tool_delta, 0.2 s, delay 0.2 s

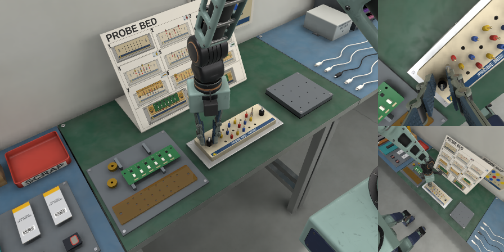R 22 637 562, 1 100 0, 99 -1 10, 22. Base. Camera 690, -4 72 69, 100 5 0

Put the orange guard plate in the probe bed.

R500500490500500500499 B500500500
